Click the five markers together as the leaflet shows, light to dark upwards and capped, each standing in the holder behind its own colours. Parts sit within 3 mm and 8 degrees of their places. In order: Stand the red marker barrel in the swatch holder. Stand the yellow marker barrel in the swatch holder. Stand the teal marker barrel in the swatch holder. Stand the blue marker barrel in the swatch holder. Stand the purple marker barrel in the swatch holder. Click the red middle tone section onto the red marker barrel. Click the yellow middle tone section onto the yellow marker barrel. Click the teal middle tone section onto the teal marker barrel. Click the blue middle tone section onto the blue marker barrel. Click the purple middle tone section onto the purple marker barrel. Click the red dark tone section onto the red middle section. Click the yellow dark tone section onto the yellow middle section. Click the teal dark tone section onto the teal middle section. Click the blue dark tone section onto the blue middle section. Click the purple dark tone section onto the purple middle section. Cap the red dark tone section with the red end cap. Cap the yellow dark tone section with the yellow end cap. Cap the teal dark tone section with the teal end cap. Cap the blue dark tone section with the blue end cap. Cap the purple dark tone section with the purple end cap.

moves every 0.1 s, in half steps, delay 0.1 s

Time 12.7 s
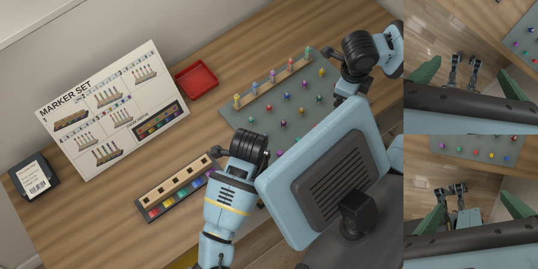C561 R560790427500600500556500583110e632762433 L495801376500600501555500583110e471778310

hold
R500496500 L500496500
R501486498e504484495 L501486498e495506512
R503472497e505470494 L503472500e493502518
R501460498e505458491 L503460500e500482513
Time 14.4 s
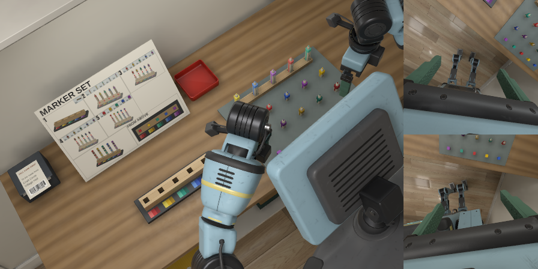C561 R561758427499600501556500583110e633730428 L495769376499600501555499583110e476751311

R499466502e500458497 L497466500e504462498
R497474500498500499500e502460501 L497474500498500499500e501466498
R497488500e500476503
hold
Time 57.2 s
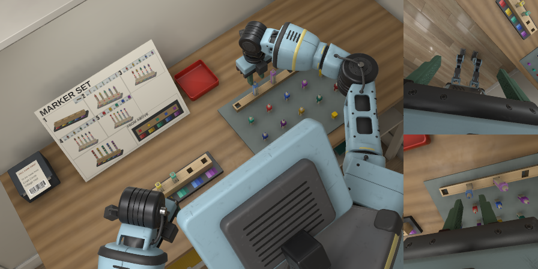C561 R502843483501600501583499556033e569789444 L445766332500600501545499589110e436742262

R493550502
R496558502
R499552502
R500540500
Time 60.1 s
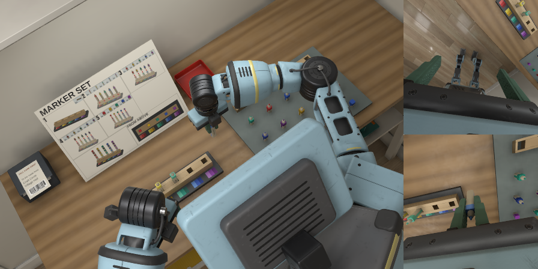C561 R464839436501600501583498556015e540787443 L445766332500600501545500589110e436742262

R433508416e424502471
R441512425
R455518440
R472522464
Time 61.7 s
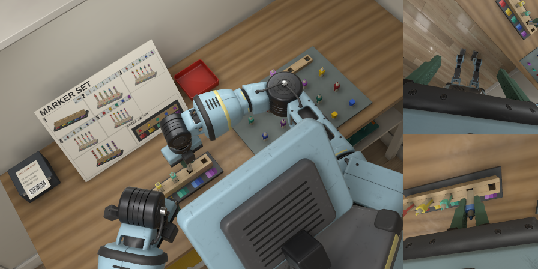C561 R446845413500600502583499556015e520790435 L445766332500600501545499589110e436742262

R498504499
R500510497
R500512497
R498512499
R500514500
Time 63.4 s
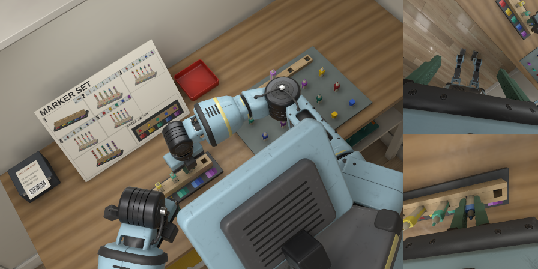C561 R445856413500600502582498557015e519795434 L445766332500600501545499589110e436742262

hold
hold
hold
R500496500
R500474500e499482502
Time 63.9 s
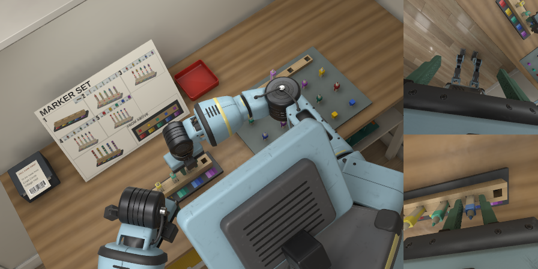C561 R445856413500600502582498557033e519795434 L445766332500600501545499589110e436742262

R502448501e500470503
R512426514e516466509
R526418529e533464517
R546438552e549474524
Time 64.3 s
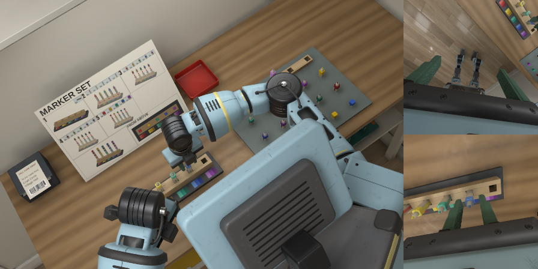C561 R447843415500600502583499556033e523788436 L445766332500600501545499589110e436742262

R562468571e572488531
R568486583e582496530
R570496581e577498524
R571500582
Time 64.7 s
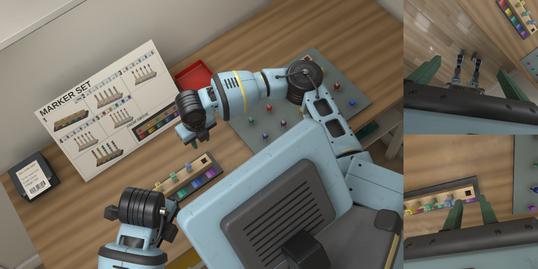C561 R461837431500600502583499556033e539786442 L445766332500600501545499589110e436742262

R570502581
R571504582
R571500582500500500500
R571500582
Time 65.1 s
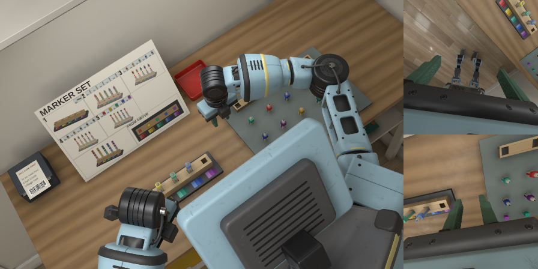C561 R475837446501600502583499556033e552787444 L445766332500600501545499589110e436742262

R570500581
R570500581
R571502582
R570502584
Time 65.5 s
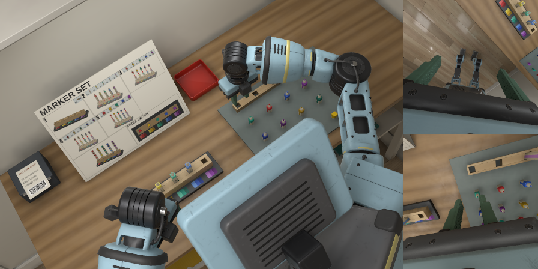C561 R492837466501600501582499557033e568788444 L445766332500600501545499589110e436742262

R570502584500500500500
R570504581
R568506577
R559510568e516494499
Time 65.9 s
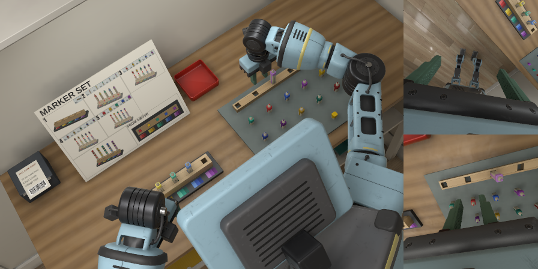C561 R506838482501600501582499557033e573789444 L445766332500600501545499589110e436742262

R549514556
R526520532
R511526513
R500516503
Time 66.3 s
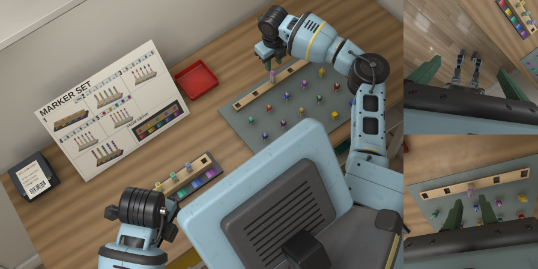C561 R517841494501600500582499557033e576789443 L445766332500600501545499589110e436742262

hold
R500500500
hold
hold
hold
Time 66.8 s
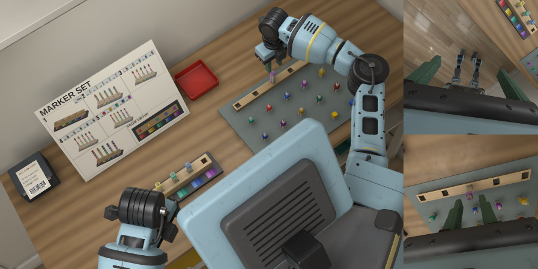C561 R517843494501600501582499557033e576789443 L445766332500600501545499589110e436742262

R498526499
R497550498
R498556499
R498550499
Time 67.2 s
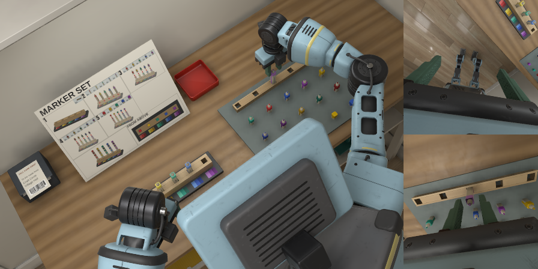C561 R517851494501600501582499557033e575791443 L445766332500600501545499589110e436742262

R500540500
R500526500
R500512500
hold
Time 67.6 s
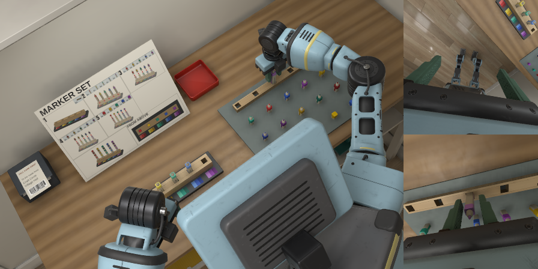C561 R517857494501600501582499557033e575792443 L445766332500600501545499589110e436742262

hold
R500500500500500500468
hold
hold
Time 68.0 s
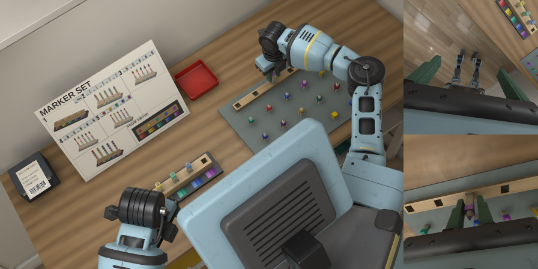C561 R517858493501600501582499557017e575792443 L445766332500600501545499589110e436742262

hold
R500500500
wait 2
R500476500
R497450498
R484434478
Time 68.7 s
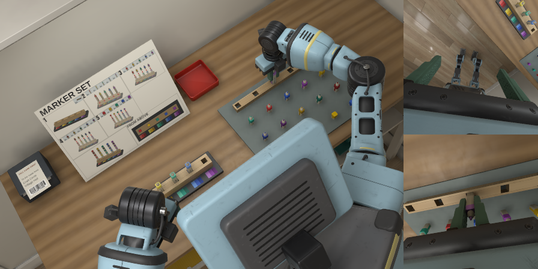C561 R517856493501600501582499557015e575792443 L445766332500600501545499589110e436742262

R468432456
R451448439
R440466426
R435480420e476492505
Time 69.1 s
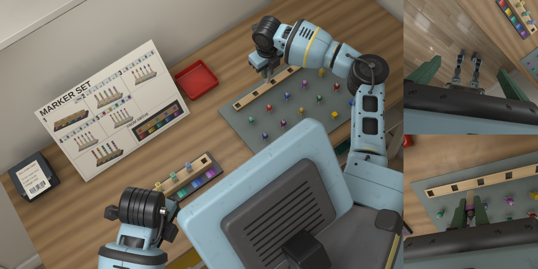C561 R508841483501600501582498557015e574789443 L445766332500600501545500589110e436742262

R434488417e472490504
R436492418
R434494417
R433494419
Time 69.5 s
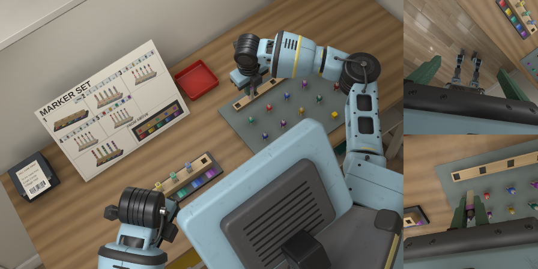C561 R495839467501600502582498556015e569788444 L445766332500600501545500589110e436742262

R433494419
R434496417e446492500
R434496417
R433496419
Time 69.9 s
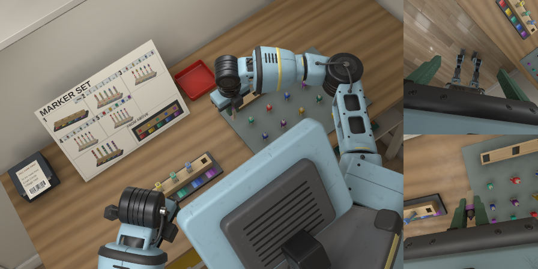C561 R478837447501600502582498557015e554787445 L445766332500600501545500589110e436742262

R434500417
R435504420
R440510423e432500485
R449522438e440502483
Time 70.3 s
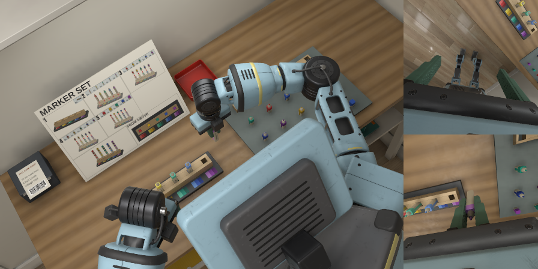C561 R465837431501600502582499557015e542787443 L445766332500600501545500589110e436742262

R462530454e453508486
R481532476
R496532492
R500516500
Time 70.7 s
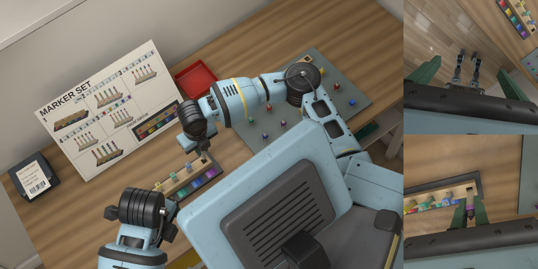C561 R457844421501600502582498557015e532789440 L445766332500600501545500589110e436742262

hold
hold
hold
hold
R498504499
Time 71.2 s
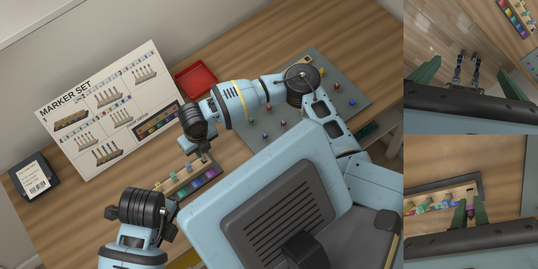C561 R457846421500600502582499557015e532790440 L445766332500600501545499589110e436742262

R498508499
R498512499
R500514500
R500514500
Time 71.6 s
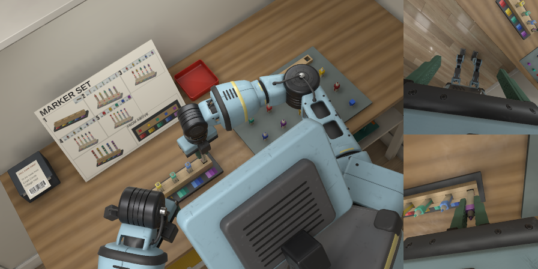C561 R457848421500600502582499557015e532791440 L445766332500600501545499589110e436742262

R500512500
hold
R500502500
hold
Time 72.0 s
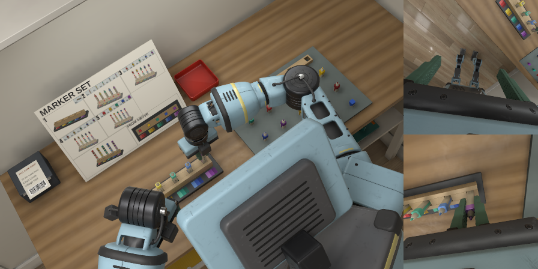C561 R457850421500600502582499557015e532792440 L445766332500600501545499589110e436742262

hold
R500516500
R500532500
R500532500
R500522500500500500518
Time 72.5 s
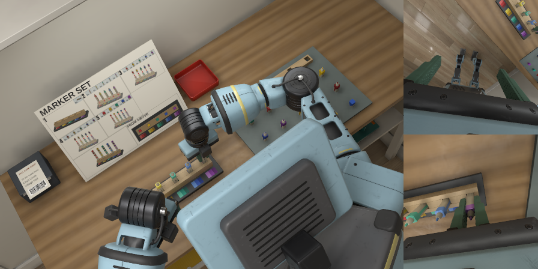C561 R457854421500600502582499557015e532793440 L445766332500600501545499589110e436742262

hold
R500504500
hold
R500496500
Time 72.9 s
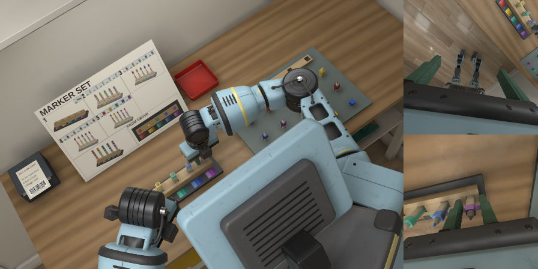C561 R457856421500600501582499557033e531795440 L445766332500600501545499589110e436742262

R500474500
R503448502
R516428512e515464506
R531422528
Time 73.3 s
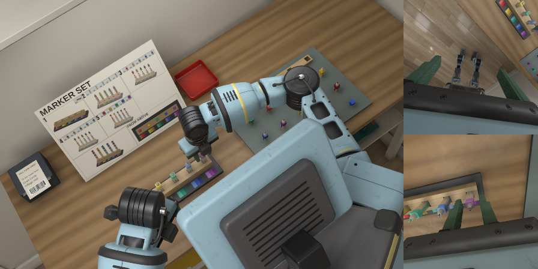C561 R457848421500600501582499557033e532793440 L445766332500600501545499589110e436742262

R556446549
R577482564
R583504573
R583512573
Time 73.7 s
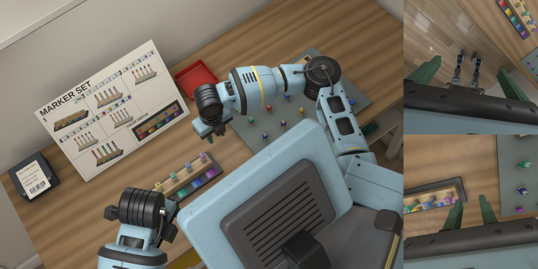C561 R471839433500600501582499557033e545788444 L445766332500600501545499589110e436742262

R582516570
R582516570
R582516570
R581518572
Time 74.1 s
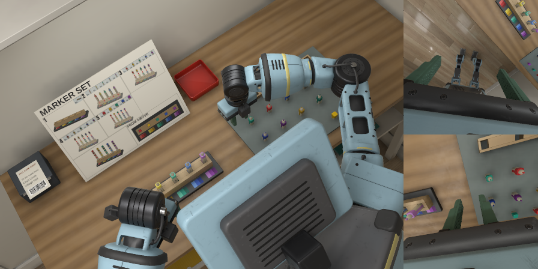C561 R489843448500600501582499557033e564790445 L445766332500600501545499589110e436742262

R579520571
R579524568
R566528559
R551532545
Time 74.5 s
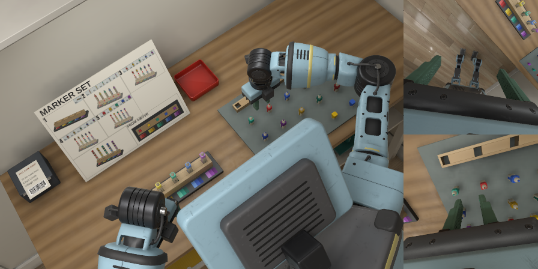C561 R507847463501600501582499557033e580790442 L445766332500600501545499589110e436742262

R528534526
R508528509
R502518501
hold
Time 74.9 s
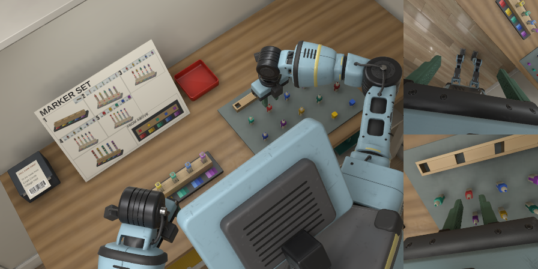C561 R512854468501600501582499557033e584791441 L445766332500600501545499589110e436742262

hold
hold
hold
R497522498
R496544499
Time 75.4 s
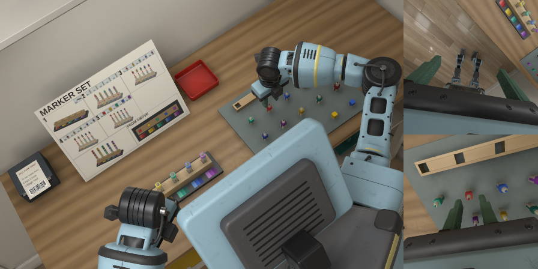C561 R512855468501600501582499557033e584791441 L445766332500600501545499589110e436742262

R497550500
R500542500
R500532500
R500524500
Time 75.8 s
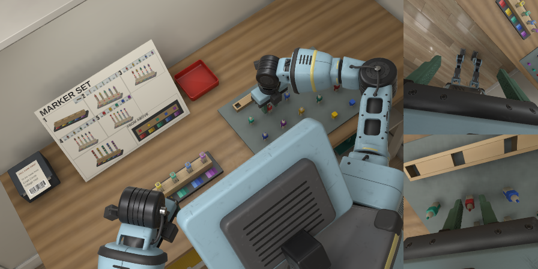C561 R512865467501600501582499557033e583792441 L445766332500600501545499589110e436742262

hold
hold
R500500500500500500468
hold
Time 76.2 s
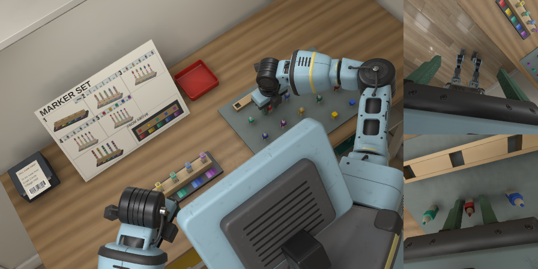C561 R512867467501600501582499557024e582793442 L445766332500600501545499589110e436742262

hold
hold
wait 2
R500474500
R498446499
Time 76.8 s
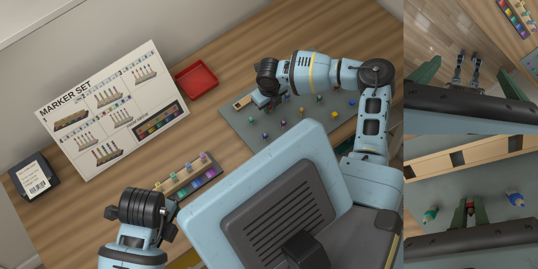C561 R512867467501600501582499557015e582793441 L445766332500600501545499589110e436742262

R488422489
R477410478
R456416465
R438434452
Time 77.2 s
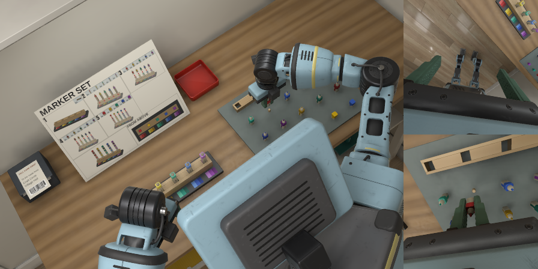C561 R509851465500600501582499557015e583791441 L445766332500600501545500589110e436742262

R427452441
R422466438
R417478434e424496509
R415484433e415494504
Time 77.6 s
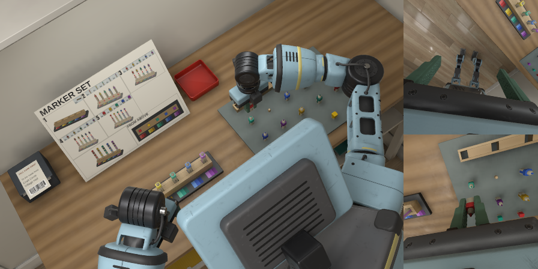C561 R491839452501600501583499556015e566790445 L445766332500600501545500589110e436742262

R414488434e416498500
R417492434e412500495
R415492433e411498489
R415490433
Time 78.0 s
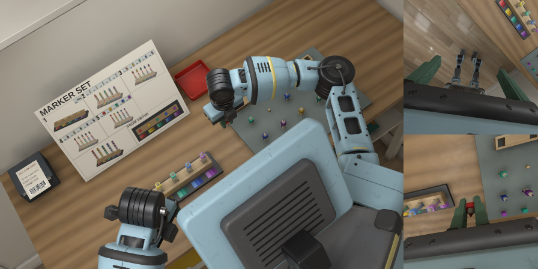C561 R472837437501600501583498556015e546790444 L445766332500600501545500589110e436742262

R415492433
R417494434
R416490436
R415490433e411490459
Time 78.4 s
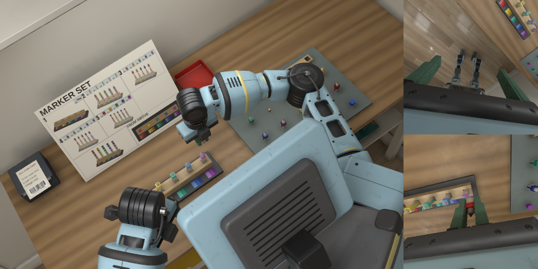C561 R456835424501600501583499556015e531790440 L445766332500600501545500589110e436742262

R415492433e411486452
R415492433
R415492433
R415496433
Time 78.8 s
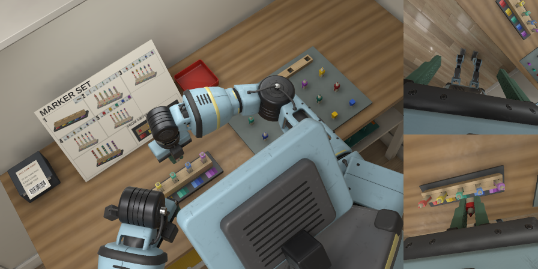C561 R437833410501600502583498556015e511788429 L445766332500600501545500589110e436742262

R416500436
R419506438
R432518447
R450530460
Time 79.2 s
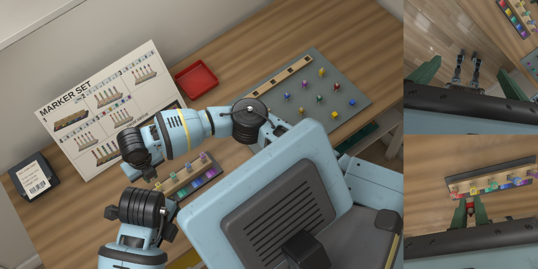C561 R418833396501600502583498556015e493787412 L445766332500600501545500589110e436742262

R473534480
R491530496e496510492
R499520502e499502502
hold
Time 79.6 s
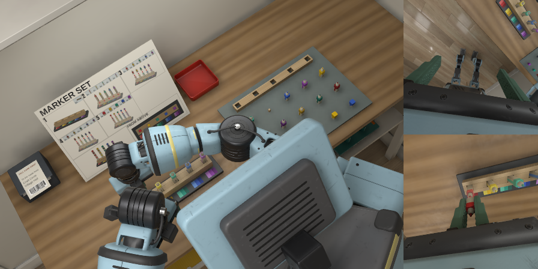C561 R411840390500600502583499556015e487789404 L445766332500600501545500589110e436742262

hold
hold
hold
R500506500
R498510499
